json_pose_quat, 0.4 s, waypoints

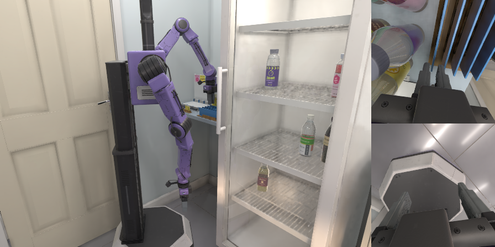R 199 -90 469, 0 0 -100, 0 -100 0, 94. L 438 310 982, 6 4 -100, -83 -56 -7, 15. Base. Camera 109 -1268 1341, 9 95 -30, 99 -10 -2
{"right": {"position": [0.199, -0.090, 0.469], "rotation": [0.000, -1.000, 0.000, 0.000], "gripper": 0.094}, "left": {"position": [0.438, 0.310, 0.982], "rotation": [0.032, -0.883, 0.468, -0.017], "gripper": 0.015}, "base": [0.000, 0.000, 0.000]}

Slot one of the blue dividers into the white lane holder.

{"right": {"position": [0.199, -0.089, 0.469]}, "left": {"position": [0.440, 0.309, 0.959], "rotation": [0.032, -0.883, 0.467, -0.017]}}
